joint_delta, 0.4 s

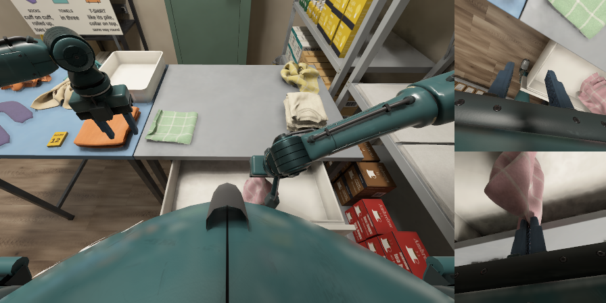R joints 96 32 -126 126 49 -63 -71, 384 -108 878, 37 5 -93, -2 100 5, 3. L joints 95 59 -98 106 92 -86 -118, 446 279 990, 0 0 -100, 26 -97 0, 50. Torso joints 431. Base. Head 0 53. Camera 104 0 1350, 61 0 -79, 0 -100 0

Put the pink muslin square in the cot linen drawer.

R448596490506418531453501 L513500491501507500500500 T496 B500500500
